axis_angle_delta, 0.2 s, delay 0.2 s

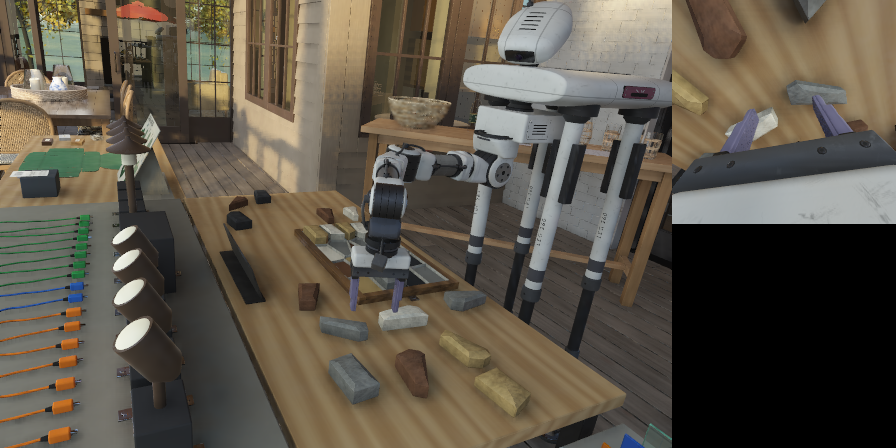R 812 340 81, 1 0 -100, 94 -35 1, 76. Base. Camera 1274 1058 564, -42 -84 -35, -90 42 8

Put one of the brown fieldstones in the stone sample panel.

position: 0.0 0.1 -0.1; rotation: -0.96 0.18 0.21 0.1
base: -0.4 5.4 -0.1
